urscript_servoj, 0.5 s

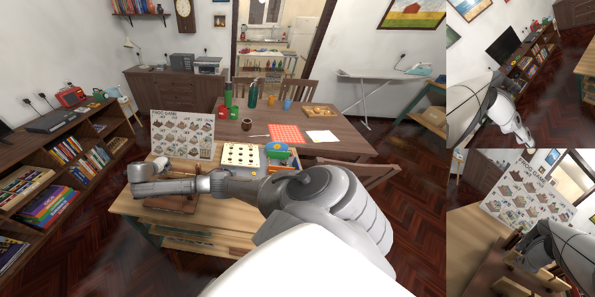R joints 42 15 -51 74 -5 -102 100, 712 -170 78, 10 -18 -98, 59 -78 20, 1, tips 17 40 134, 26 56 135, 6 58 135, -11 39 68. L joints 119 129 -87 133 -86 84 -137, 353 420 492, -1 0 -100, -97 -26 1, 104, tips 9 10 133, 25 -112 135, 6 -113 135, -11 -113 131. Torso joints 794. Base. Head -42 42. Camera 116 -54 719, 55 -50 -67, -67 -74 0
servoj([0.7387, 0.2620, -0.8899, 1.2834, -0.0932, -1.7726, 1.7458]) # right
rq_move(252) # right
set_thumb([0.017, 0.040, 0.134]) # right
set_index([0.026, 0.056, 0.135]) # right
set_middle([0.006, 0.058, 0.135]) # right
set_ring([-0.011, 0.039, 0.068]) # right
servoj([2.0821, 2.2456, -1.5206, 2.3163, -1.4936, 1.4736, -2.3929]) # left
rq_move(0) # left
set_thumb([0.009, 0.010, 0.133]) # left
set_index([0.025, -0.112, 0.135]) # left
set_middle([0.006, -0.113, 0.135]) # left
set_ring([-0.011, -0.113, 0.131]) # left
set_torso([0.794])
set_base([0.000, 0.000, 0.0000])
set_head([-0.7333, 0.7345])

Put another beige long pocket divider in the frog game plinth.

servoj([0.7349, 0.2519, -0.9186, 1.2547, -0.1264, -1.7631, 1.7692]) # right
rq_move(255) # right
set_thumb([0.019, 0.059, 0.126]) # right
set_index([0.023, 0.046, 0.131]) # right
set_middle([0.006, 0.050, 0.131]) # right
set_base([0.000, 0.000, -0.0001])
